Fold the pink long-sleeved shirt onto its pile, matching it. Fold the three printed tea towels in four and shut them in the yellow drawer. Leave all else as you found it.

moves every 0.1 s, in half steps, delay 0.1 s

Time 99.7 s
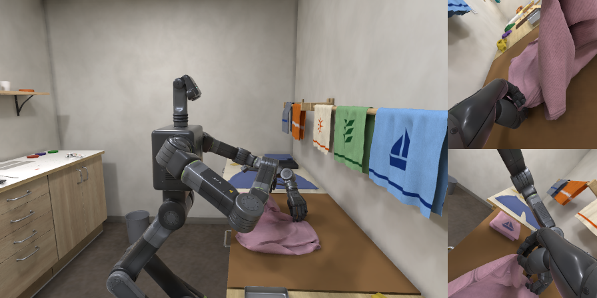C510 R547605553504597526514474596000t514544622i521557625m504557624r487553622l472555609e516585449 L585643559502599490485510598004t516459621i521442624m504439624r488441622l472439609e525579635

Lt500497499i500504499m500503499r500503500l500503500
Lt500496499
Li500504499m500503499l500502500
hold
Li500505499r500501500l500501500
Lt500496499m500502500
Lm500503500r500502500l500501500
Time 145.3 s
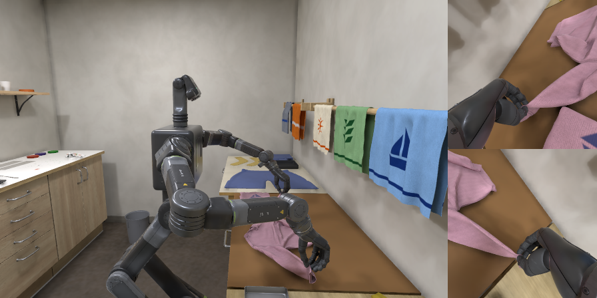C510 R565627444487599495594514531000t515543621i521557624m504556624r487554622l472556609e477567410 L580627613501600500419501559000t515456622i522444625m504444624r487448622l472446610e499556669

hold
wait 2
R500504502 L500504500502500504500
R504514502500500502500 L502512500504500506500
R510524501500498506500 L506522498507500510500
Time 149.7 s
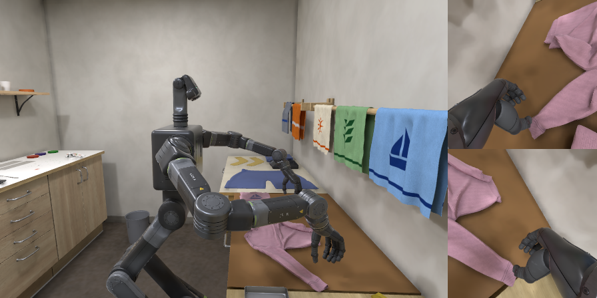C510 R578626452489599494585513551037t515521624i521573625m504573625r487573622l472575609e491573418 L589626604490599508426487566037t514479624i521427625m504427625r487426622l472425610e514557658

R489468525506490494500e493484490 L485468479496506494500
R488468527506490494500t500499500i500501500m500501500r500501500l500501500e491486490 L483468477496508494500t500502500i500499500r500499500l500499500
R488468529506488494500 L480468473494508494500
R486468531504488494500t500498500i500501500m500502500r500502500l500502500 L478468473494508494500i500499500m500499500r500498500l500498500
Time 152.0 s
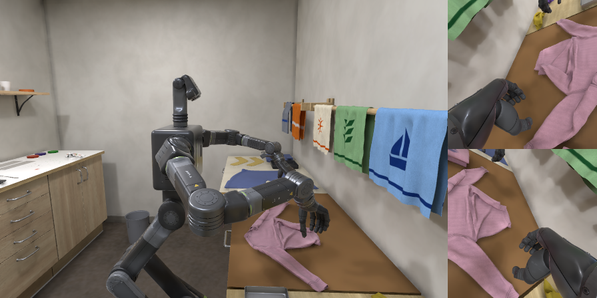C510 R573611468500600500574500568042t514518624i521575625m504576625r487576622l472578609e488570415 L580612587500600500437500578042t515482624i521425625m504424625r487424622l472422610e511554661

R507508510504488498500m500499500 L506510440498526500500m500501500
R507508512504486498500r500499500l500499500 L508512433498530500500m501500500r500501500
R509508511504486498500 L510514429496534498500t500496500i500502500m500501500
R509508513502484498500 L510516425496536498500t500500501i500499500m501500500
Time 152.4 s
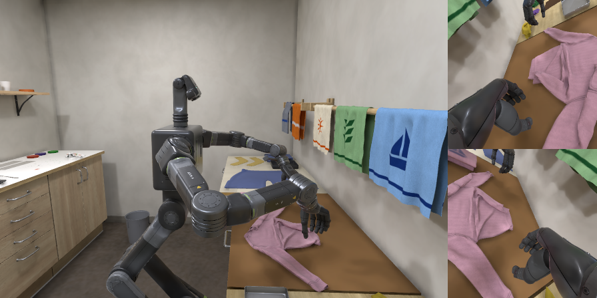C510 R575613470501600503568498573041t515519624i521575625m504575625r487576622l472577609e489571416 L582614575500600498452501588042t515482624i521425625m504424625r487424622l472422610e518556655

R509510515504484498500 L508518427496538498500t500496500i500502500m500501500
R509510513504484498500r500499500 L508518431496538498500t501500500i500500501m500500501l500501500
R509510513504484498500t500504500i500498500m500499500 L508516437496538498500t500501500i500501500m500501500
R507510514504484496500t500501500i500499500l500499500 L508518439496538498500t500501500m500501500e536520434
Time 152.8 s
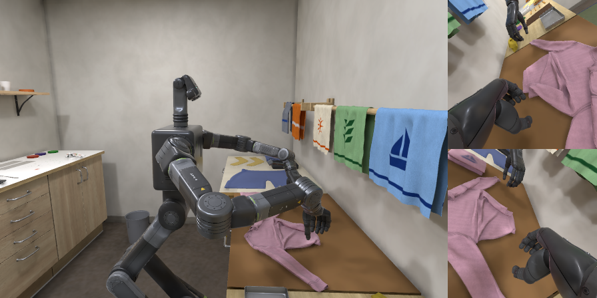C510 R577615472502600505560495580040t515519624i521574625m504575625r487575622l472577609e492573419 L584618562500600496475504597039t515479624i521426626m504425626r487425622l472423610e526561644

R509510513504484496500t500503500i500498500m500499500 L507518445496538498500
R509510513504484498500t500499500i501500500 L505520450496538498500
R509510515504484498500i501500500 L503520456496538498500
R509510515504484498500t499500500i500499500r500499500l501499500 L504520460496536498500r500501500
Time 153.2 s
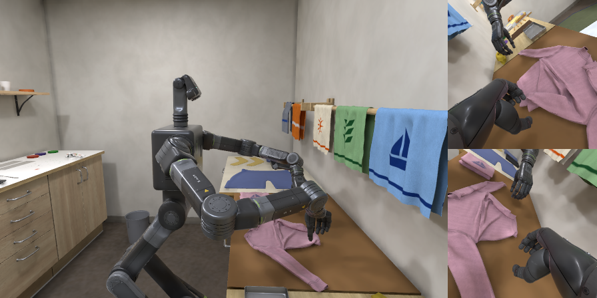C510 R579618475503600508551492586037t515521624i521573625m504574625r487574622l472576609e495576421 L586622551499600493500507600039t515480624i521426625m504426625r487425622l472423610e532565631

R509510515502484498500i499500500m500499500 L502520468496534498500
R509510515502482498500t500499500m501500500r500499500 L502520470496530498500
R509508515504482498500t500501500i500499500m500499500l500499500 L503520476498518498500
R509508515504484498500t501500500i501500500r500499500 L501522478500508500500
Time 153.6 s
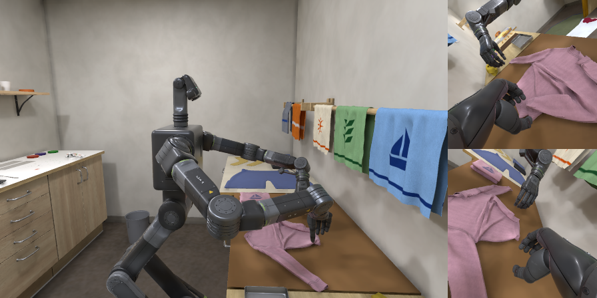C510 R581620477503599510540490591037t515521624i521573625m504573625r487573622l473575609e499578425 L587626544498600491522509597039t515480624i521426625m504426625r487426622l472423610e536569619

R509508513504484498500t500505500i500498500m500499500 L501522480
R509510515502484498500t500501500i500499500m500499500l500499500 L499522480
R511510513504484498500t500504500i500497500m500499500 L501522484
R511510515504484496500t500499500i500499500r500499500 L499522484
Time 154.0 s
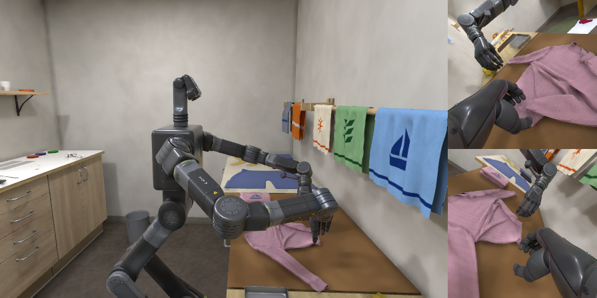C510 R583622480503599513530487594033t515523624i521571625m504572625r487573622l473574609e503579429 L587631540498600491523509597039t515480624i521426625m504426625r487426622l472423610e537571613

R509508515504484496500i500501500 L501522488
R507508514502486498500i500501500 L499522490
R507506512502488498500 L500520494
R505506512502490498500l500499500 L498516496
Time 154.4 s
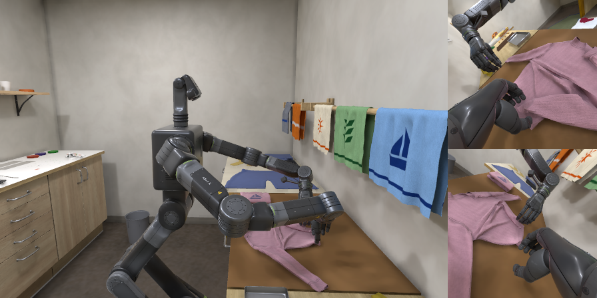C510 R585625482503599516520484597034t515523624i521571625m504572625r487572622l473574609e507581433 L588635537498600491523509597039t515480624i521426625m504426625r487426622l472423610e537574609

R505504510502490498500m500499500 L498512498
R502502506 L498508502
R502500504500496500500 L498504502
hold
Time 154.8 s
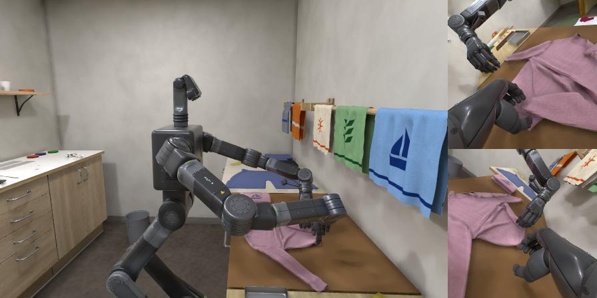C510 R586626484503598517515483597033t515523624i521571625m504571625r487572622l473573609e509581436 L588638537498600491523509597039t515480624i521426625m504426625r487426622l472423610e536575607

R498498502
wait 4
L498498504
hold
hold
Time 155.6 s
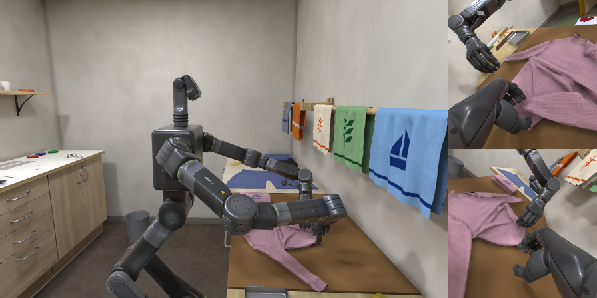C510 R586626484503599517514483597033t515523624i521571625m504571625r487572622l473573609e510581437 L588638537498600491523509597039t515480624i521426625m504426625r487426622l472423610e536575607

hold
R498496502 Lt500498500i500502500m500503500r500502500l500502500
Lt500497500i500501500m500501500l500503500
Lt500492499i500504500m500502500
Lt500499500i500500501
Lt500496499i500503499m500503499r500503500l500503500
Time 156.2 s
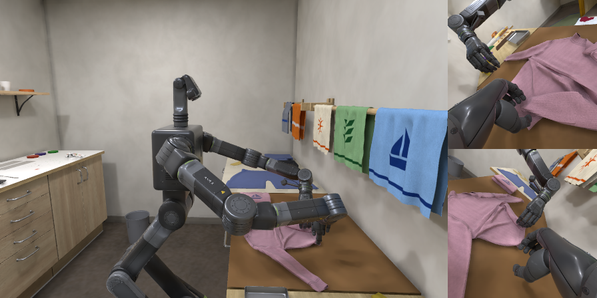C510 R586626484503599517515483597033t515523624i521571625m504571625r487572622l473573609e510581437 L588638537498600491523509597032t515475624i521429625m504428625r487428622l472426610e536575607

Lt500501501i500502500m500502500l500502500
Lt500498500m500501500
Lt500493499i500504500m500501500
Lt500498500i500503500m500504500r500502500l500503500
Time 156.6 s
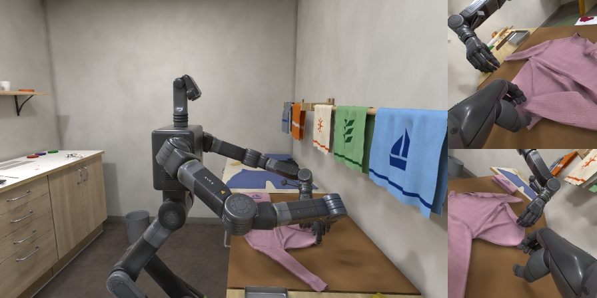C510 R586626484503599517515483597033t515523624i521571625m504571625r487572622l473573609e510581437 L588638537498600491523509597029t515474624i521431625m504430625r487430622l472428610e536575607

Lt500498500i500501500m500501500
Lt500503501i500501500m500501500
Lt500499500
Li500502500m500503500r500503500l500502500
Li500501500m500501500r500505500l500505500
Lt500494499i500503500m500502500r500505500
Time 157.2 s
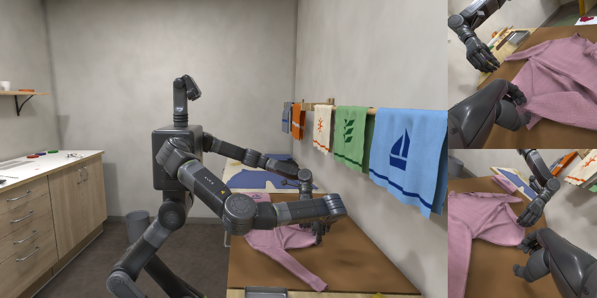C510 R586626484503599517515483597033t515523624i521571625m504571625r487572622l473573609e510581437 L588638537498600491523509597023t515471624i521434625m504432625r487433622l472431610e536575607

Lt500501500i500499500m499500500r500501500l501501500
Lt500497500i500502500m500501500r500502500l501502500
Lt500501501m500502500r500500499l500500499
Li500501500m500501500r500503500l500503500
Lt500494498i500504499m500502499r500503500l500503500
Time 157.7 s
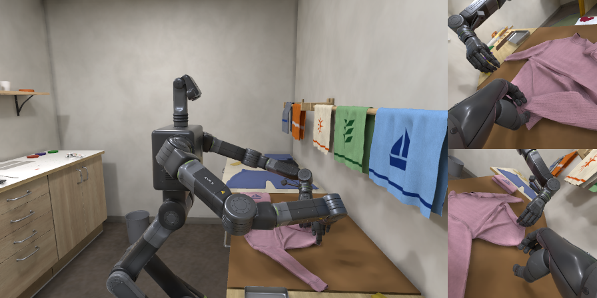C510 R586626484503599517515483597033t515523624i521571625m504571625r487572622l473573609e510581437 L588638537498600491523509597018t515469624i521436625m504435625r487438621l473436609e536575607

Lt500497500i500504500m500504500r500502500l500502500
hold
Lm500504501
Lt500497499i500502500m500501500r500503500l500503500
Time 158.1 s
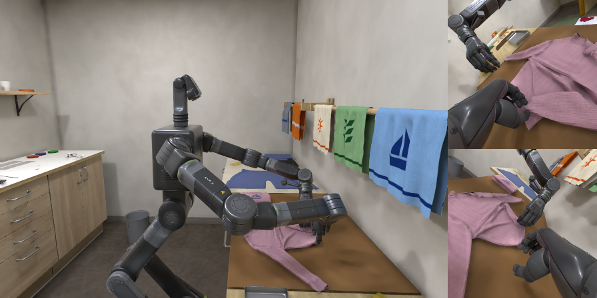C510 R586626484503599517515483597033t515523624i521571625m504571625r487572622l473573609e510581437 L588638537498600491523509597012t515466624i521440625m504438625r487440621l472438609e536575607

Lt501490497i500505499m500502499r500504500l500504500
Lt501488496i500506498r500504500l500504500
Lm500502499
Lt500493498i500504498
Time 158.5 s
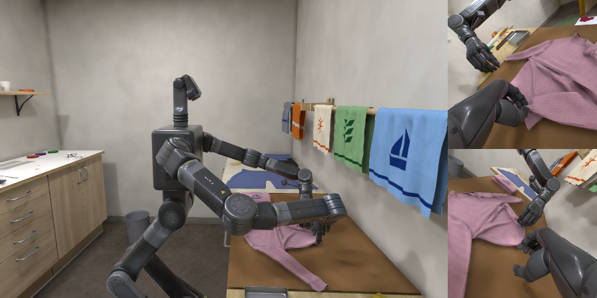C510 R586626484503599517515483597033t515523624i521571625m504571625r487572622l473573609e510581437 L588638537498600491523509597001t516458622i521444624m504441624r487444622l472442609e536575607

hold
Lm500501500r500501500
Lt500494498i499506499m500502500l500501500
hold
Lr500501500
Lt501492498i500507498m500502500r500502500l500502500
Lt501492497
hold
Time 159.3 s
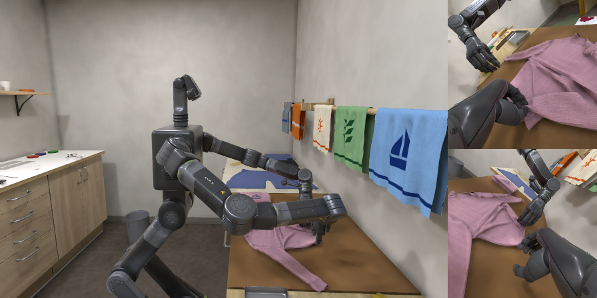C510 R586626484503599517515483597033t515523624i521571625m504571625r487572622l473573609e510581437 L588638537498600491523509597000t516457622i521443625m504444625r487447622l472445609e536575607

Lt501491497i500508497m500502499r500501500l500501500
Lr500501500
hold
Ll500501500
hold
R498498506 L498494502
R501500512500498500500 L498490504500498500500
R503504522502496500500 L498482506502496498500t500492497e503486516
R506506530502492500500 L499478510502494498500e503482522
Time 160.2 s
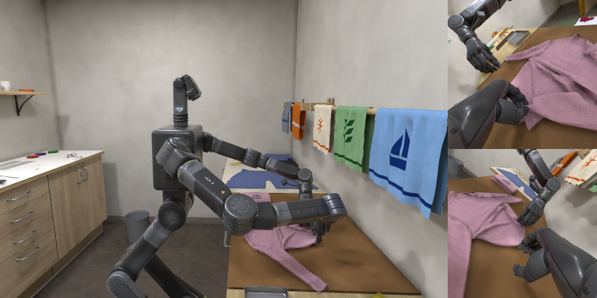C510 R586626485503599517514483597033t515523624i521571625m504571625r487572622l473573609e510581437 L588638537498600491523509597000t516457623i522443625m504444624r487448622l472446609e536575607

R506510538502492500500 L499474514502494498500
R508510540502490500500 L499472516502492500500
R508514540502490500500 L499474516504492500500
R508512538502490498500 L501478516504492500500
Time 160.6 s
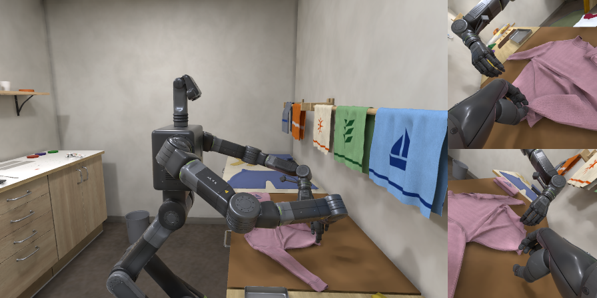C510 R588628491502598519509481598033t515523624i521571625m504571625r487572622l473573609e513582442 L588634539499600493519507598000t516457623i522443625m504444624r487448622l472446609e537572612

R506514534500490500500 L501484518504492500500
R506514530502490500500 L501488520502490500500
R506514528502490500500 L501488522502488500500
R501516522502490500500 L503490524502486500500
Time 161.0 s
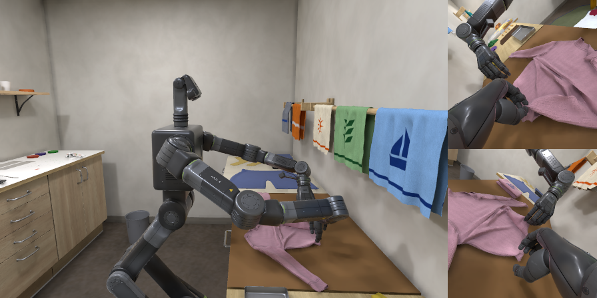C510 R590631497500598520502480598033t515523624i521571625m504571625r487572622l473573609e518583449 L588631542500600495513505599000t516457623i522443625m504444624r487448622l472446609e536570616

R499516518500492500500 L506490526502486500500
R499518514 L506492526502488500500
R501516512 L508492526502488500500
R499518510 L508492526502488500500
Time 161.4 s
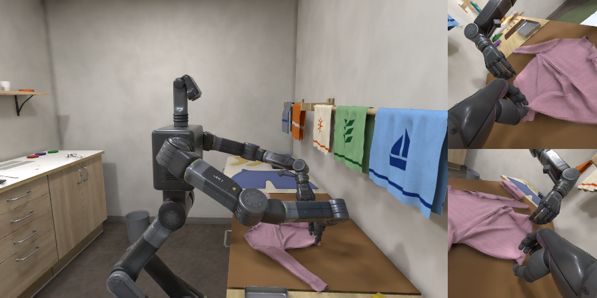C510 R590635501499598521497479598033t515523624i521571625m504571625r487572622l473573609e520583454 L590629547500600497505503600000t516457623i522443625m504444624r487448622l472446609e535569621

R499518510 L510494527504486500500
R499518510 L510496529504488500500
R498518506 L512496527502488500500i499507498
R496518504 L510496527502488500500
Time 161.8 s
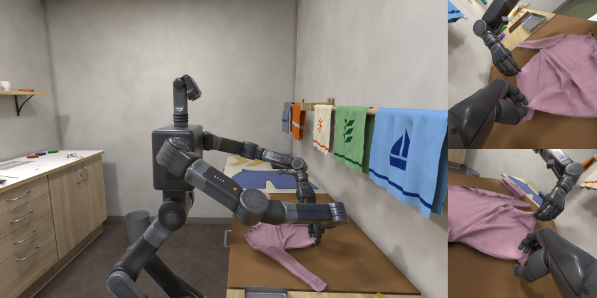C510 R590639503499598521497479598033t515523624i521571625m504571625r487572622l473573609e521584457 L592628552500600499496501600000t516457623i522443625m504444624r487448622l472446609e534568625

R496514502 L507496524502490500500e499490512
R498510502 L505496520502494498500t501493498r500501500
R498506500 L505498514500496498500
L502498506500498500500t501494498m500501500
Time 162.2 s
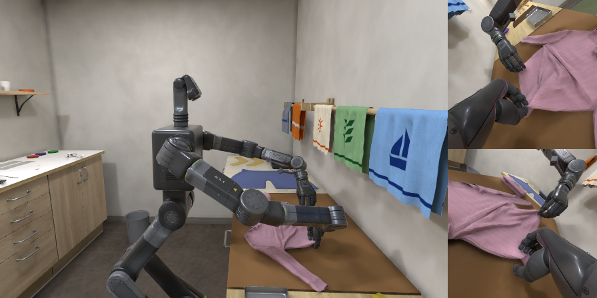C510 R590642503499598521498479598033t515523624i521571625m504571625r487572622l473573609e521585458 L594628557500600500490500599000t515457623i521444626m504444624r487448622l472446609e534566628

Lt501495498l500501500
R498504500 Lt500496499i499506498
Lt500498499i499505498
Rt499500501
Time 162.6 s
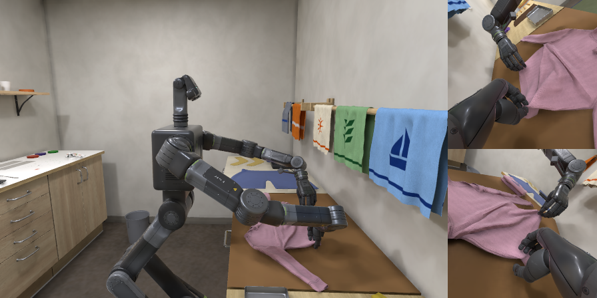C510 R591642503499598520498480598033t516523624i521571625m504571625r487572622l473573609e521585459 L594628558500600500489500599000t515457623i521444626m504444624r487449621l472447609e534566628

Lt500499500i500504499
hold
Rt499502500i500497500m500498500r500497500l500498500 Lt501496499i500505499
Rt499505499i500498500m500499500r500494500l500494500 Lt501497499r500501500
Rt500509498i500496499m500498499r500494500 Lt500498500i500504499
Rt500514497i500494499m500497499r500496500l500496500 Lt500499500i500503499m500500501
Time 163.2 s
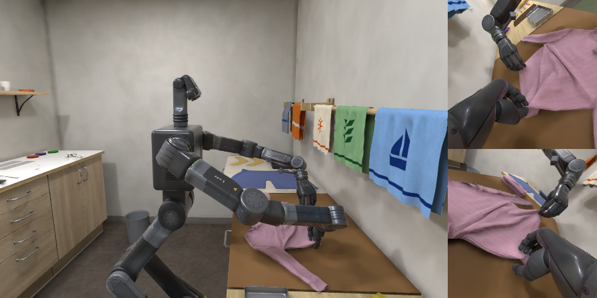C510 R591642503499598520498480598029t516525624i521569625m504569625r487568622l472569609e521585459 L594628558500600500489500599000t515459624i521445626m504445624r487449622l472447609e534566628

Rt501512497i500494499m500496499r500498500l500498500 Lt500499500l501501500
Rt500509498i500495499r500498500l500498500 Lr500501500
Rt500503499m500497500r500497500l500497500
Rt500503499i500497499 Lt500499500l500501500
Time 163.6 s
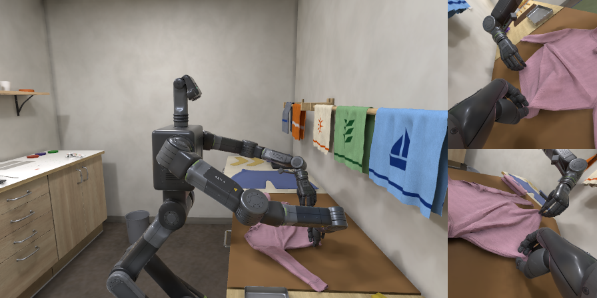C510 R590643503499598520497480598011t516538621i521563624m504566624r487565622l472566609e521585459 L594628558500600500489500599000t515459624i521445626m504444625r487450622l473448609e534566628

Rt500503500i500497500m500497500r500497500l500498500
Rt500503500l500498500 Lt500499500
Ri500498500m500498500 Lm500501500r500501500
Rt500503500i500497500m500497500r500497500l500497500
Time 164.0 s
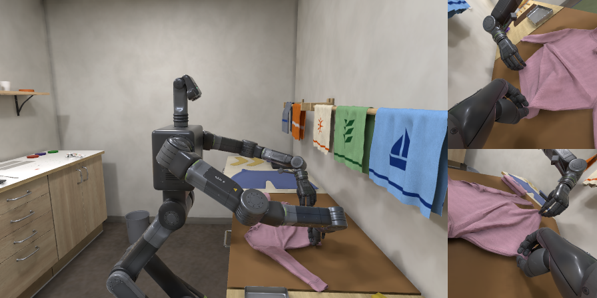C510 R590642503499598521497479598004t516542621i521560624m504563624r487561622l472563609e521585459 L594628558500600500489500599000t515459625i521445626m504444625r487451621l473449609e534566628

hold
Rt500503499i500497499r500497500l500497500 Ll500501500
Rt500504499i499496499m500497500r500497500l500497500
hold
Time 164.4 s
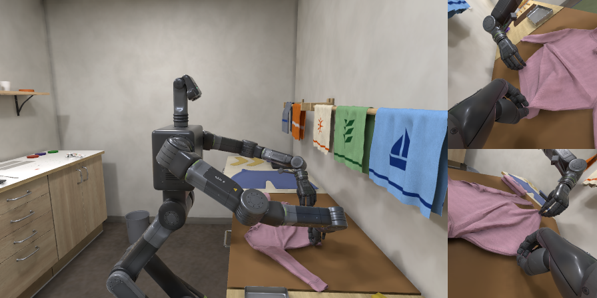C510 R590642503499598521497479598000t516544621i521558624m504560624r487558622l472560609e521585459 L594628558500600500489500599000t515460625i521445626m504445625r487452621l472449609e534566628

hold
Rt500505499i500495499m500498500r500498500l500498500
hold
hold
Rt501506498i500493498m500498499r500498500l501498500
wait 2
Rm500499500
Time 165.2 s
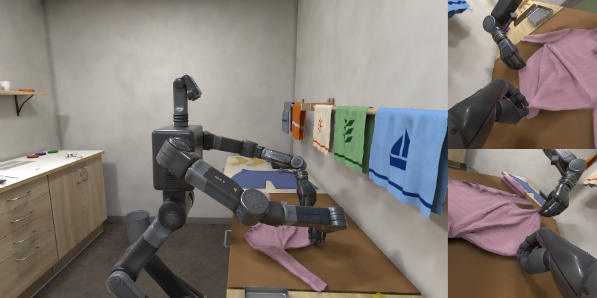C510 R590642503499598521497479598000t516544622i521557625m504555624r487553622l473555609e521585459 L594628558500600500489500599000t515460625i521445626m504445625r487452621l472450609e534566628

hold
Rt501506498
Rm500499500r500499500l500499500
Rt501507498i499493498
R498496500500500498500 L498496500500498498500
R498488500500502496500e495496482 L500496502500498496500
R498480498498506492500m500498499r500499499l500499500e488498469 L504494504502498494500
R500472498495510490500t501506498m500498500 L506492504502496492500
R500470496493512488500t501505498i500493498 L508490504501494490500
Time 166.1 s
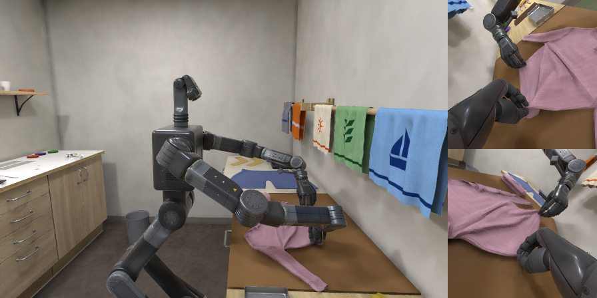C510 R591641503502598520498480598000t515545622i521557625m504555624r487552622l473554609e520585456 L595628558502600500488500599000t515460625i521445626m504445625r487452621l472450609e533566629

R502466496493512486500t501504498m500499500 L510492503501494488500
R504466496493514484500t501503499i500494498r500499500 L512492505501494488500
R506468496493514486500t501501500i500495499 L512494505501494488500
R508470494491516487500i500496499m500501501 L512496505503494486500
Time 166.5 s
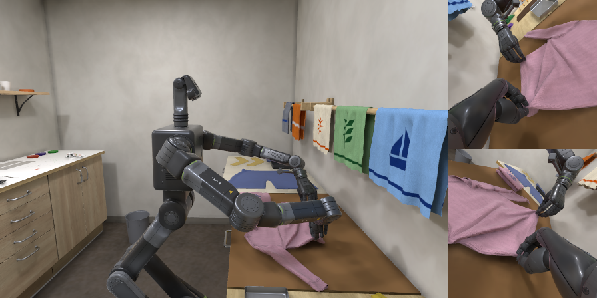C510 R592635502512598515505485599000t515544622i521557625m504553624r487551621l473553609e515585448 L597627559509600501484500599000t515460625i521445626m504445625r487452621l472450609e533565630

R511470491491514489500t501501500 L512496503503494486500
R515470491489516489500t501500500l500499500 L514496505503494486500
R517474491489516489500i499497499 L516498505501494486500
R517482491489516489500t500499500i500498499 L516500505503496486500
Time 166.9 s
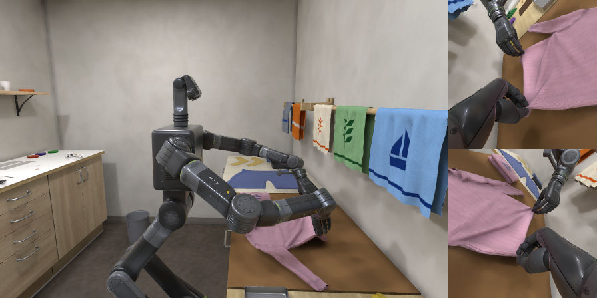C510 R595630500521598507514490599000t515543623i521556626m504554625r487550621l473553609e513583443 L601626560518598504480500598000t515460625i521445626m504445625r487452621l472450609e532564632

R517488489489516489500 L516500505503496486500
R519494489489516489500t500499501 L516500505503498486500
R521496489491516489500 L516502505503496486500
R521500491491516489500t500497501i500501501m500501500r500505500l500505500 L516504503503496486500
